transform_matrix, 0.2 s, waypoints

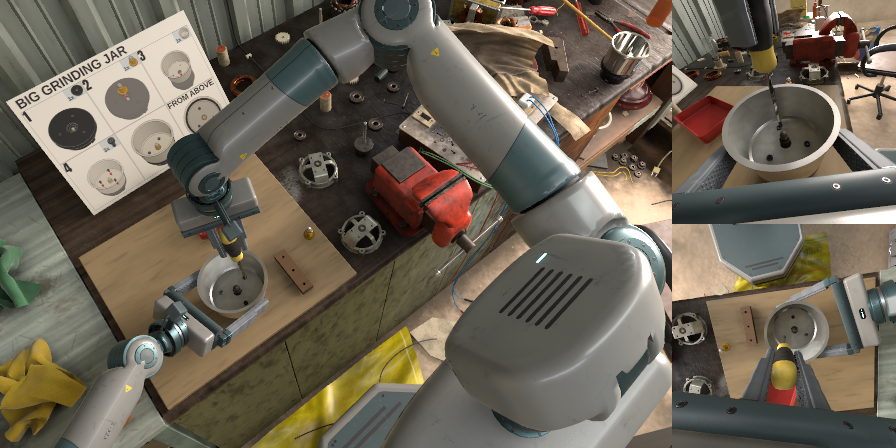R 555 49 206, -1 -1 -100, 36 93 -1, 29. L 542 74 69, 16 -85 -50, -98 -18 0, 122. Base. Camera 109 201 1080, 35 -33 -88, -68 -73 0
right matrix: -0.932 0.364 -0.007 0.555 0.364 0.932 -0.006 0.049 0.005 -0.008 -1.000 0.206; gripper: 0.029
left matrix: 0.085 -0.984 0.156 0.542 -0.489 -0.178 -0.854 0.074 0.868 -0.004 -0.496 0.069; gripper: 0.122
base: 0.000 0.000 0.000

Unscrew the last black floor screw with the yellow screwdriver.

right matrix: -0.958 -0.287 -0.003 0.555 -0.287 0.958 -0.010 0.048 0.006 -0.009 -1.000 0.200; gripper: 0.000
left matrix: 0.085 -0.984 0.155 0.542 -0.489 -0.177 -0.854 0.074 0.868 -0.003 -0.496 0.069; gripper: 0.112
